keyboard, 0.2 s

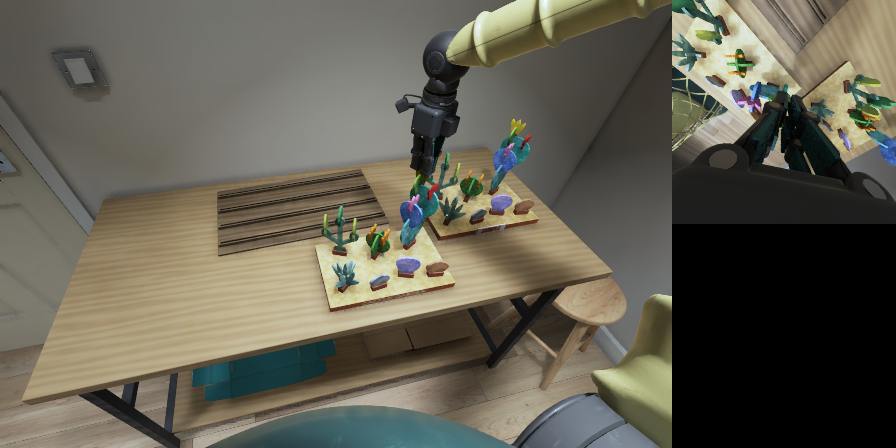R 201 437 626, 0 100 0, 73 0 69, 4. Base. Camera 701, 0 71 70, 100 0 0

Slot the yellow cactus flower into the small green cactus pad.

> d6 f1 s7 i1 j1 x4
